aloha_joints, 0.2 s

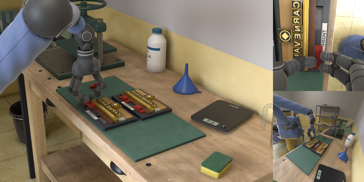R joints 2 133 9 128 -69 38 -12, 493 -484 945, -2 -2 -100, -86 50 0, 6, tips 0 -16 159, 15 13 160, -15 13 161. Torso joints 398. Base. Camera -680 -1281 1626, 81 41 -42, 45 -89 1
[0.028, 2.322, 0.161, 2.233, -1.206, 0.672, -0.207, 0.04, 0.000, -0.016, 0.159, 0.015, 0.013, 0.160, -0.015, 0.013, 0.161, 0.398, 0.000, 0.000, 0.000]

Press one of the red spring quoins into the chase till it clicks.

[0.030, 2.321, 0.160, 2.234, -1.207, 0.671, -0.209, 0.00, 0.000, -0.008, 0.154, 0.015, 0.007, 0.157, -0.015, 0.005, 0.156, 0.398, 0.000, 0.000, 0.000]
